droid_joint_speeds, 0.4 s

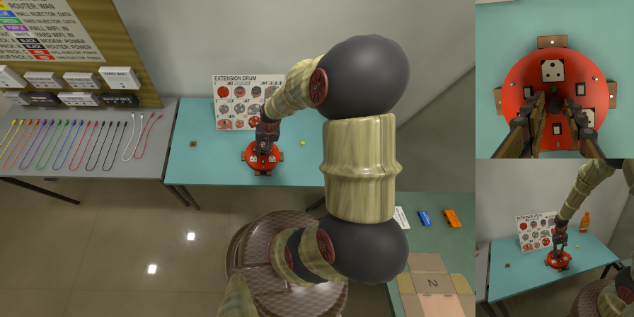R joints -4 4 40 106 -1 30 11, 475 32 62, 0 -1 -100, -11 -99 1, 28. Torso joints 77. Base. Camera 39 187 860, 45 -4 -89, -8 -100 0

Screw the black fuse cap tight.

[0.00, 0.01, -0.01, 0.00, 0.00, 0.00, -2.19, 0.79, 0.000, 0.000, 0.000, 0.000]
